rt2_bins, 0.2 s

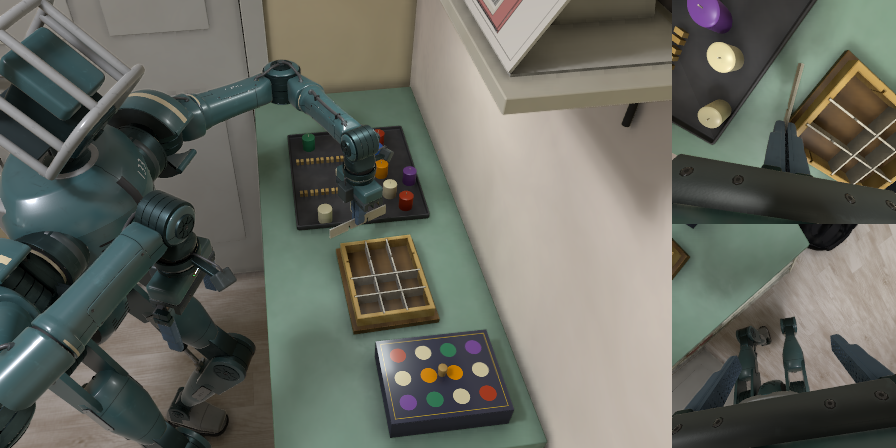R 319 -150 1094, 0 0 -100, 0 -100 0, 110. L 456 306 907, 0 0 -100, 76 -64 0, 1. Base. Camera 712 -618 1865, -22 66 -71, 95 30 -1

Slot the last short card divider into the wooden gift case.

0 128 128 128 128 128 128 0 159 101 125 129 128 83 254 128 128 128
